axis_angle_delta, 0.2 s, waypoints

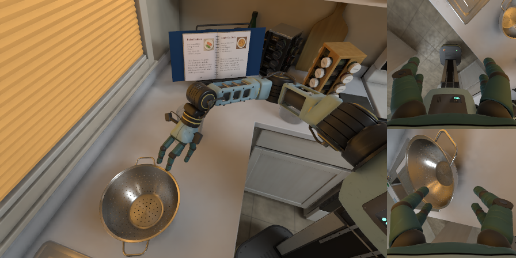R 418 -461 176, 51 21 -83, -77 -32 -55, 80, tips 19 -49 131, 19 48 131, -19 49 131, -19 -48 131. L 411 -18 453, 0 0 -100, 0 -100 0, 112, tips 19 66 131, 19 -66 131, -19 -66 131, -19 66 131. Camera 532 -136 723, -32 -57 -76, -89 46 3

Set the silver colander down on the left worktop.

right position: -0.8 -0.2 2.0; rotation: 0.42 0.64 0.64 0.3; gripper: 8.1; thumb: 0.0 0.0 0.0; index: 0.0 0.0 0.0; middle: 0.0 0.0 0.0; ring: 0.0 0.0 0.0
left position: 0.0 0.0 0.0; rotation: -0.48 -0.86 0.20 0.1
